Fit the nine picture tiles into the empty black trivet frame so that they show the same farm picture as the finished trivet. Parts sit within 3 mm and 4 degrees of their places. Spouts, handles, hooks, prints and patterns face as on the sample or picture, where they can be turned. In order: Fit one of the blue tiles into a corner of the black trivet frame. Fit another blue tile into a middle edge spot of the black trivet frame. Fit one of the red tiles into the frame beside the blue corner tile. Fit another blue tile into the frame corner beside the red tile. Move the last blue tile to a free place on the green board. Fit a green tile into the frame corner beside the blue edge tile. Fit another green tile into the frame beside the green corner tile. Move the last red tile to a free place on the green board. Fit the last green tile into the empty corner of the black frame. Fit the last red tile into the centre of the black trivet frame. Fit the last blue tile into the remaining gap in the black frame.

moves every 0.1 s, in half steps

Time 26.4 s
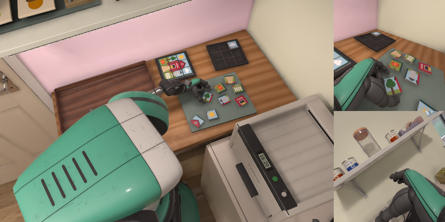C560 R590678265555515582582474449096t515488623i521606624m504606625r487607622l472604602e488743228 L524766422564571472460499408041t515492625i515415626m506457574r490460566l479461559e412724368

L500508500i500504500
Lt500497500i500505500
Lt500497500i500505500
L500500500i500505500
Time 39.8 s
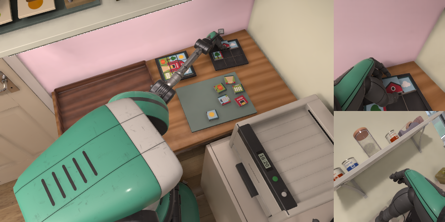C560 R590678265555515582582474449096t515488623i521606624m504606625r487607622l472604602e488743228 L551763501568571516523500403028t515484624i515426625m506455563r490458556l478458551e475725399

L503508499
L501512498504500501500
L500512500
L500512500
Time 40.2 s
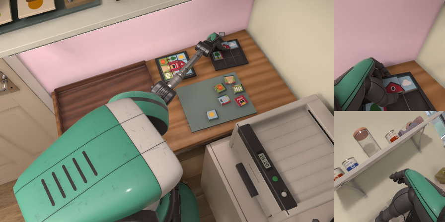C560 R590678265555515582582474449096t515488623i521606624m504606625r487607622l472604602e488743228 L551765501567572519523505403028t515484624i515426625m506455563r490458556l478458551e475726399

L500508500
hold
L500502500
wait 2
L500500500t500489499i501510499r500499500
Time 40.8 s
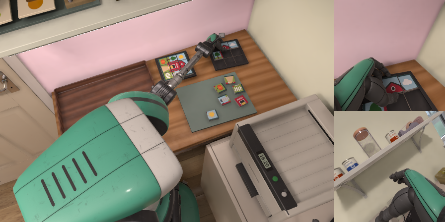C560 R590678265555515582582474449096t515488623i521606624m504606625r487607622l472604602e488743228 L551767501567572519523505403028t515484624i515426625m506455563r490458556l478458551e476726399

L500498500t500496500i500503500
Lt500501500i500499500r500501500
Lt501500500i500501500r500501500
L500494500t501500500i500500499
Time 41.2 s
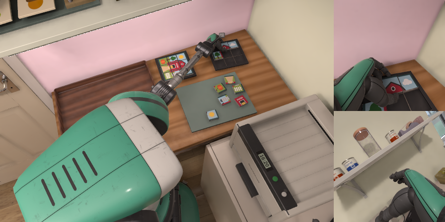C560 R590678265555515582582474449096t515488623i521606624m504606625r487607622l472604602e488743228 L552767501567572519523505403030t515485624i515424626m506455563r490458556l478458551e476726399

L500488500t500501500i500499500
L500478500500502500500t500504500i500496500
L499470497t500509500i500489500m500501505r500500503l501502502
L498468493500506500500t500506500i500491500m500502507r500501504l500501503
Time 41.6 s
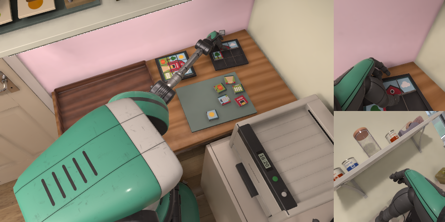C560 R590678265555515582582474449096t515488623i521606624m504606625r487607622l472604602e488743228 L551762500567572518521505402039t515491625i515417626m506456566r490459558l479459552e475726399

L498472487500512500500t500503500i500495500m500502507r500501507l501502505
L497480480500522500500m500500506l500501504
L493490472500530500500t500499500m500500504r500500504
L493496466500536500500m500500503l500500502
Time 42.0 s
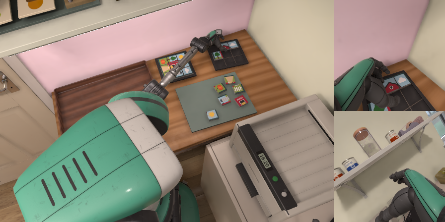C560 R590678265555515582582474449096t515488623i521606624m504606625r487607622l472604602e488743228 L550759495569572506504504400041t515492625i515415626m506457573r490460564l478460557e467726400

L495498462500538500500r500500502
L495496462500538500500l500500502
L495498460498538499500
L495498460498540499500
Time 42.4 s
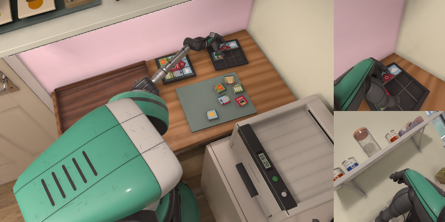C560 R590678265555515582582474449096t515488623i521606624m504606625r487607622l472604602e488743228 L549758486568572487477504403040t515491625i515415626m506457574r490460566l478460559e458723403

L495500462498540499500
L495500462500538500500
L495500460500538500500
L498500459498538499500
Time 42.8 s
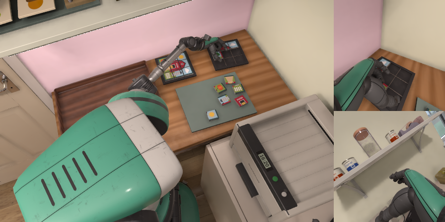C560 R590678265555515582582474449096t515488623i521606624m504606625r487607622l472604602e488743228 L548759478562572470454504411040t515491625i515415626m506457574r490460566l478460559e455721404

L497498461498540499500
L497498461500540500500
L497500461500538500500
L497500461499538502500
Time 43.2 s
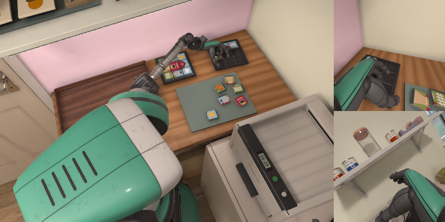C560 R590678265555515582582474449096t515488623i521606624m504606625r487607622l472604602e488743228 L547758467550572452428503430040t515491625i515415626m506457574r490460566l478460559e458720406

L498500459499538502500
L498498459500538500500
L498498459498538499500
L498498459497538501500
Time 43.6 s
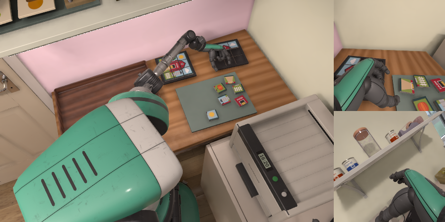C560 R590678265555515582582474449096t515488623i521606624m504606625r487607622l472604602e488743228 L546758459537572441413503450040t515491625i515415626m506457574r490460566l478460559e462717408

L498500459499538502500
L498500457500540500500
L498500457500540500500
L498498457499538502500
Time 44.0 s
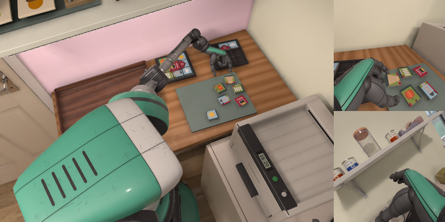C560 R590678265555515582582474449096t515488623i521606624m504606625r487607622l472604602e488743228 L545758449515572432402502480040t515491625i515415626m506457574r490460566l478460559e468714410

L498500457499538502500
L498500457499538502500
L498498457500538500500
L499498455500538500500
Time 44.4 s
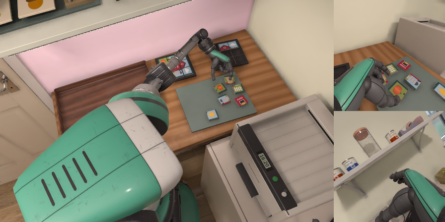C560 R590678265555515582582474449096t515488623i521606624m504606625r487607622l472604602e488743228 L543758440496571430400502508040t515491625i515415626m506457574r490460566l478460559e475711411

L498500453499538502500
L498500453499538502500
L497500454500538500500
L499500455500538500500
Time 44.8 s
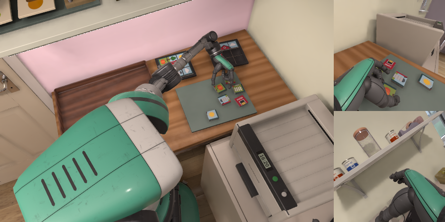C560 R590678265555515582582474449096t515488623i521606624m504606625r487607622l472604602e488743228 L542758430476571434407501535040t515491625i515415626m506457574r490460566l478460559e481710410

L500500453499538502500
L498500453499538502500
L498500453500538500500
L498498453500538500500e513504492
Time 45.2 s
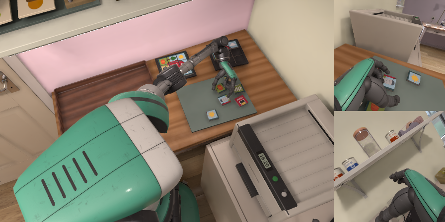C560 R590678265555515582582474449096t515488623i521606624m504606625r487607622l472604602e488743228 L541759420458571444420501560040t515491625i515415626m506457574r490460566l478460559e486711408

L498498453499538502500e510498495
L496498452499538502500e507498498
L498500453500538500500e504496499
L496504452500536500500e506494500
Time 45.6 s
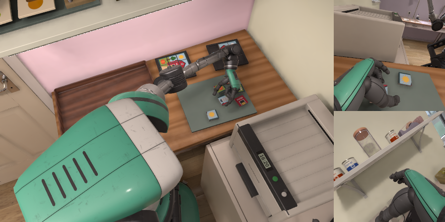C560 R590678265555515582582474449096t515488623i521606624m504606625r487607622l472604602e489743228 L540759411443571458441500580040t515491625i515415626m506457574r490460566l478460559e488710407

L496506452500536500500e508490501
L496508452500536500500e510490501
L497510454500536500500e513494498
L496508458499532502500e513496498
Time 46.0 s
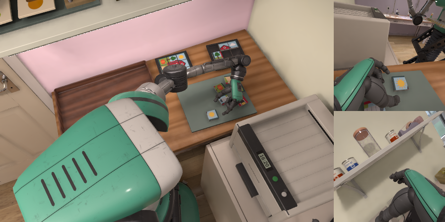C560 R590678265555515582582474449096t515488623i521606624m504606625r487607622l472604602e488743228 L538761401434571475464500593040t515491625i515415626m506457574r490460566l478460559e490709407

L497506467500526500500e511496498
L499506480500516500500e507496498
L500504489500508500500e504496499
Le502498501
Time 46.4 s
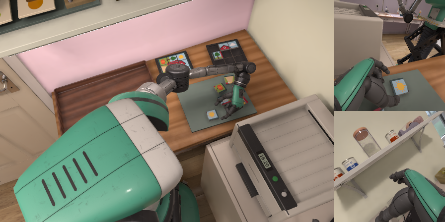C560 R590678265555515582582474449096t515488623i521606624m504606625r487607622l472604602e489743228 L538762398431570482475500597040t515491625i515415626m506457574r490460566l478460559e492708407

hold
hold
L494504498
L488508498
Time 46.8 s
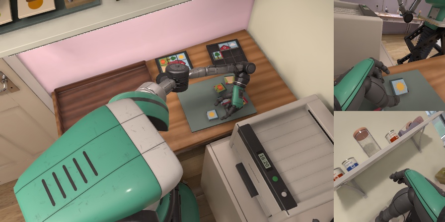C560 R590678265555515582582474449096t515488623i521606624m504606625r487607622l472604602e489743228 L537762397431570482474500597040t515491625i515415626m506457574r490460566l478460559e492708407

L484512496500502500500e489494507
L486516497e494492506
L490518499
L494518498499500502500t500499500i500502500
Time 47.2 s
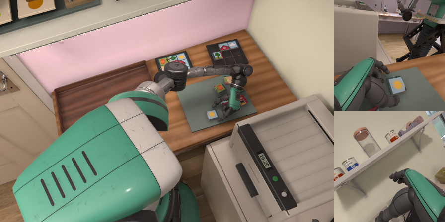C560 R590678265555515582582474449096t515488623i521606624m504606625r487607622l472604602e488743228 L535765397431570483475500597040t515491625i515415626m506457574r490460566l478460559e490707408

L498514499t500496500i500504500
L500508500i500504500
L500504500t500496500i500505500
Lt500497500i500505500
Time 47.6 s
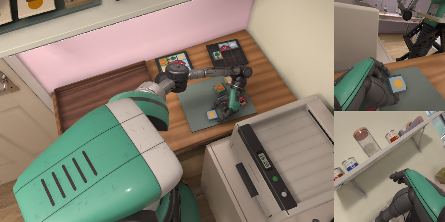C560 R590678265555515582582474449096t515488623i521606624m504606625r487607622l472604602e488743228 L534767397430570482475500597034t515488625i515419626m506457574r490460566l478460559e491708407

Lt500497500i500505500
Lt500497500i500505500
Lt500496500i500505500
Lt500496500i500506500
Li500504499
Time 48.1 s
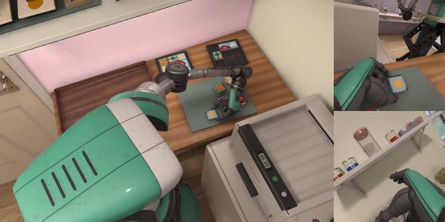C560 R590678265555515582582474449096t515488623i521606624m504606625r487607622l472604602e488743228 L534767397431570482475500597029t515485625i515425626m506457574r490460566l478460559e491708407

Lt501491499i501509498m500500498r500500498l501500498
L500498500t501486498i501512497m500500497r500500497
L500492500m500500497l501499497
L500482500t501485498i501513498m500500497r500500497
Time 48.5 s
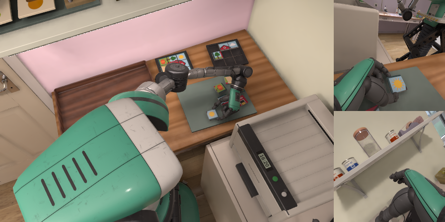C560 R590678265555515582582474449096t515488623i521606624m504606625r487607622l472604602e488743228 L534766397431570482475500597027t515484625i515426625m506457571r490460563l479460556e491708407

L500472500t501486498m500500497r500500497l500500498
L500464500500498500500m500500497l500500498
L500462506501494498500m500500497r500500497l500500498
L499464515501488498500
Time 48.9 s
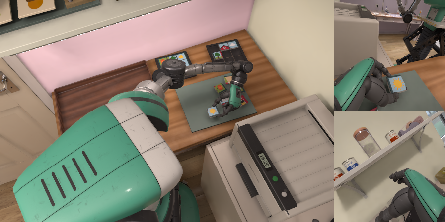C560 R590678265555515582582474449096t515488623i521606624m504606625r487607622l472604602e488743228 L534759398432570481473500596027t515484625i515426625m506457567r490460560l479460554e488705410

L499476527501478498500m500500497r500499497l500499498
L499488538501470498500
L498496546501464498500
L498498548501462496500m500499498r499499498l500499498
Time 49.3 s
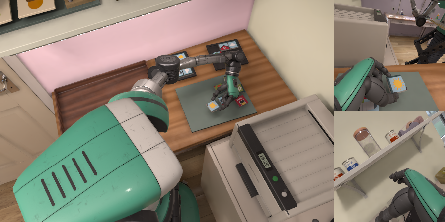C560 R590678265555515582582474449096t515488623i521606624m504606625r487607622l472604602e488743228 L535757405439572467452500588027t515484625i515426625m506457565r490459557l478459552e483702413

L498498548501462496500
L498498546503462497500
L498498546503462497500
L498498546503462497500
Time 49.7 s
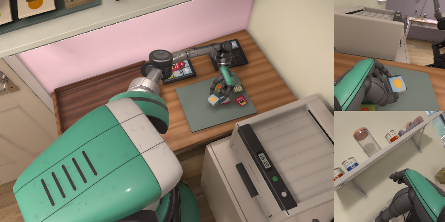C560 R590678265555515582582474449096t515488623i521606624m504606625r487607622l472604602e488743228 L535757415452574452429499571027t515484625i515426625m506456563r490458556l478458551e476699416

L496498545503462497500
L496498545503462497500
L496498545503462497500e469468515
L496498545503462497500e473464516
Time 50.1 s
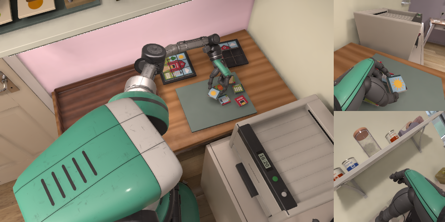C560 R590678265555515582582474449096t515488623i521606624m504606625r487607622l472604602e488743228 L535757424468575443412500548027t515484625i515426625m506456563r490458556l478458551e469694419

L496498545503462499500t499487498m500499499r500499500
L497498544503462499500
L499498544505462498500
L498498542505464498500e482456508
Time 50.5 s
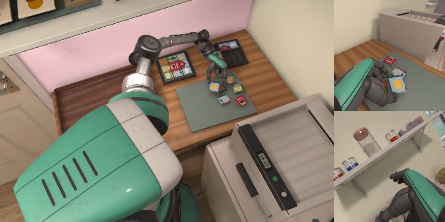C560 R590678265555515582582474449096t515488623i521606624m504606625r487607622l472604602e489743228 L535757433486577438402500522028t513483624i515426625m506455562r490457556l478458551e464685422

L499498532503472499500e488468504
L500502519502480501500t502487498i502514497e488484504
L499502515502484501500
L496504518500484500500
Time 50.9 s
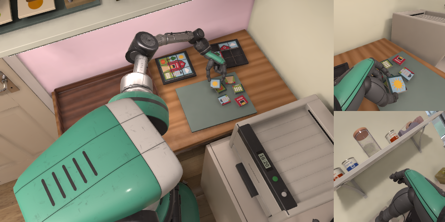C560 R590678265555515582582474449096t515488623i521606624m504606625r487607622l472604602e488743228 L535757438495578438400499506028t514484624i515426625m506455562r490457556l478458551e461681422

L496500524501478498500
L497498533503470499500e452534491
L494498540504464501500e447538487
L495498543504462501500e450538484
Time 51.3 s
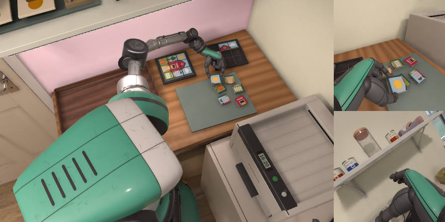C560 R590678265555515582582474449096t515488623i521606624m504606625r487607622l472604602e488743228 L535757446509579440401499484028t514484624i515426625m506455562r490457556l478458551e452687420

L495500543504460501500e455536484
L496498541503460499500e459532483
L497498539503462499500e466524483
L497500539504462501500e472514488
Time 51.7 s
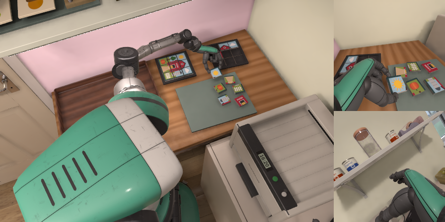C560 R590678265555515582582474449096t515488623i521606624m504606625r487607622l472604602e488743228 L535757455525581447410500457028t514484624i515426625m506455562r490457556l478458551e444694417

L499500540504462501500e476512489
L499500540504462501500e476508489
L499500540504462501500e480508491
L499498540503462503500e483508489
